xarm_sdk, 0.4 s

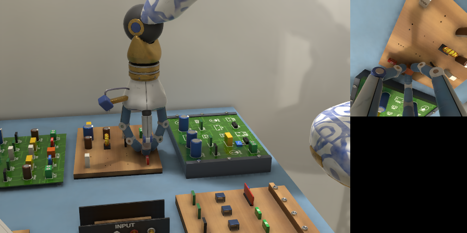R 564 -33 30, 1 0 -100, 5 -100 0, 13, tips 0 -14 145, 13 7 146, -13 7 146. Base. Camera 604 848 455, -11 -92 -38, -99 11 1
arm.set_servo_cartesian([563.7, -32.7, 29.7, -180.0, -0.3, 2.6])
arm.set_gripper_position(77)
arm.move_thumb(0.0, -14.0, 144.9)
arm.move_index(13.0, 6.5, 145.5)
arm.move_middle(-13.1, 6.5, 145.7)
base.move(0.0, 0.0, 0.0)

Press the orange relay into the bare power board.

arm.set_servo_cartesian([555.1, -34.1, 69.0, -180.0, -0.3, 9.9])
arm.set_gripper_position(0)
arm.move_thumb(0.0, -3.9, 140.1)
arm.move_index(-3.9, -1.5, 135.6)
arm.move_middle(4.6, -2.5, 134.9)
base.move(-0.1, 0.1, 0.0)
